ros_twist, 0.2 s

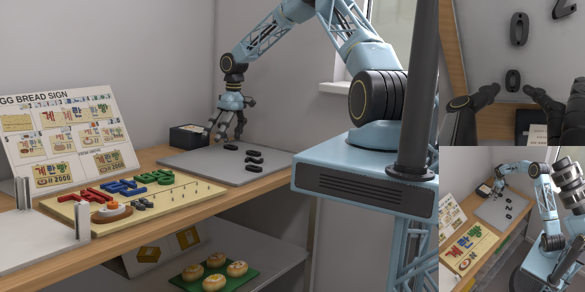R 742 -396 57, 0 0 -100, 9 100 0, 44, tips 0 -35 176, 30 122 159, 0 33 178, -30 125 157. Camera -266 1140 490, 55 -80 -25, -82 -58 3

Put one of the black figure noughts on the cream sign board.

twist: {linear: {x: 0.010, y: 0.012, z: -0.051}, angular: {x: -0.01, y: -0.04, z: 0.00}}
gripper: {position: 0.044}
thumb: {thumb_x: 0.000, thumb_y: 0.000, thumb_z: 0.000}
index: {index_x: 0.000, index_y: 0.000, index_z: 0.000}
middle: {middle_x: 0.000, middle_y: 0.000, middle_z: 0.000}
ring: {ring_x: 0.000, ring_y: 0.000, ring_z: 0.000}
